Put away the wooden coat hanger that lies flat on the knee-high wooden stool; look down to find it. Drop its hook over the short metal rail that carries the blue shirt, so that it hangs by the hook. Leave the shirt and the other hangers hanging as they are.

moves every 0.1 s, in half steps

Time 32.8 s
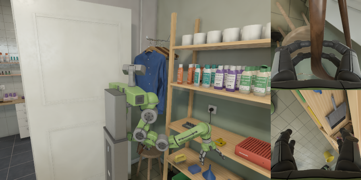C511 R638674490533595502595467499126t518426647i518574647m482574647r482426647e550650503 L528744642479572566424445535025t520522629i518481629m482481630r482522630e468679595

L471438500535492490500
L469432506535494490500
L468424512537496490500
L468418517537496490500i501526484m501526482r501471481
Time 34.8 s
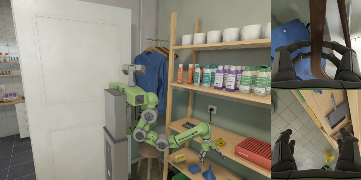C511 R638674490533595502595467499126t518426647i518574647m482574647r482426647e550650503 L519639653466483593415462462025t518522630i518481630m482480630r482521630e468675596

L500392500517484501500i501527483m501527482r501472482
L498392499516484503500i501526483m501527482r501472482
L498392499516484503500i501526483m501527482r501472482
L496392500514484502500i501526483m501527482r501472482
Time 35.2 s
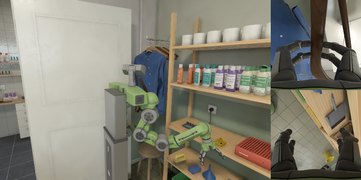C511 R638674490533595502595467499126t518426647i518574647m482574647r482426647e550650503 L519616653456473585421466448025t517522630i518481630m482480630r482521629e482674596

L493392501514484504500i501526483m501527482r501472482e574488507
L490392502513484506500e573484509
L488392501513482506500e575480514
L488392501513482506500
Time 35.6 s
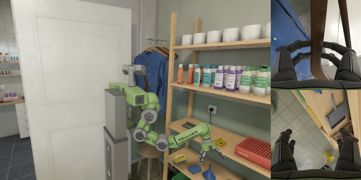C511 R638674490533595502595467499126t518426647i518574647m482574647r482426647e550650503 L518593653446464576430469435025t517522630i518481630m482480630r482521629e498671598

L486394502512482508500
L485394504512484508500
L483394503511484509500
L481392503511484509500
